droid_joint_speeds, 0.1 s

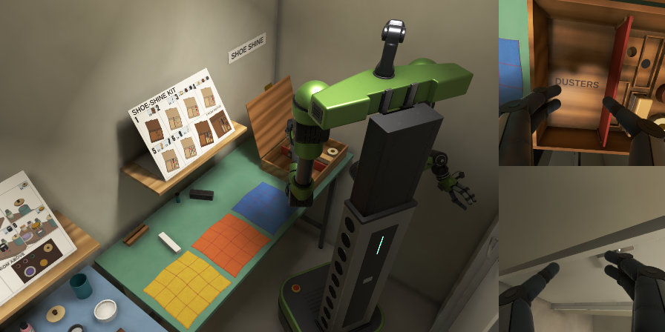R joints 99 -26 126 -29 -77 83, -139 -488 977, -94 -16 -29, -32 27 91, 66, tips 0 -42 145, 12 41 147, -12 41 146. L joints -23 -1 118 19 -81 145, 463 30 962, 8 4 -100, 51 -86 1, 61, tips 0 40 146, 12 -38 147, -12 -38 147. Torso joints 693. Base. Camera -888 858 2240, 70 -29 -66, -38 -92 0

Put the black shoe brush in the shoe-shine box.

[0.00, 0.00, 0.00, 0.00, 0.00, 0.00, 0.48, 0.000, 0.000, 0.000, 0.000, 0.000, 0.000, 0.000, 0.000, 0.000, 0.48, -0.30, 0.27, 0.03, 0.06, -0.17, 0.50, 0.000, 0.000, 0.000, 0.000, 0.000, 0.000, 0.000, 0.000, 0.000, 0.000, 0.000, 0.000, 0.00]
